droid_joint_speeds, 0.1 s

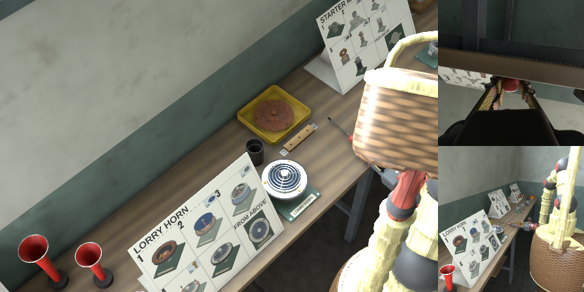R joints 46 25 85 65 118 82 -6, 554 -194 22, 96 26 -10, -27 95 -17, 30. Torso joints 261. Base. Camera -312 505 1552, 56 -14 -82, -34 -94 -7

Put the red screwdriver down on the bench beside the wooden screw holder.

[-0.01, -0.01, 0.01, 0.01, 0.01, 0.00, -0.01, 1.00, 0.000, 0.000, 0.000, 0.00]
